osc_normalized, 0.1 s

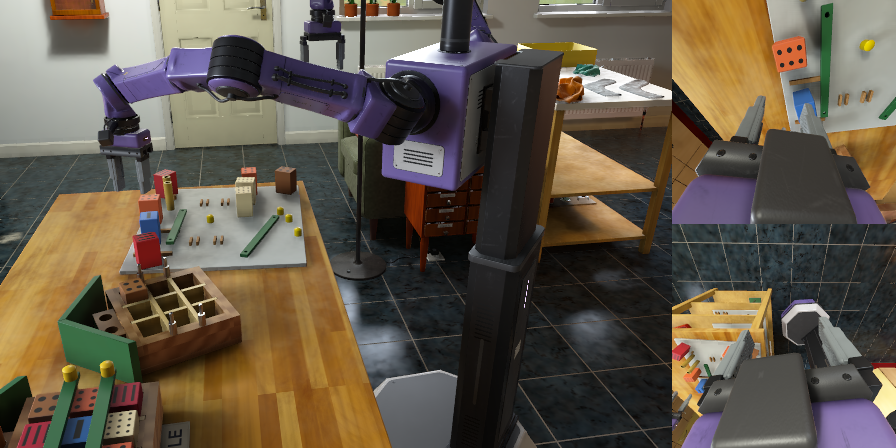R 530 -245 278, 0 0 -100, -62 -79 0, 94. L 593 425 122, -1 0 -100, -96 -28 1, 52. Base. Camera -406 1239 596, 47 -78 -42, -86 -52 0

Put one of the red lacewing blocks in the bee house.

[0.000, 0.000, 0.000, 0.000, 0.000, 0.000, -1.00, 0.026, -0.023, 0.001, 0.002, 0.000, 0.019, -0.10, 0.000, 0.000, 0.000]
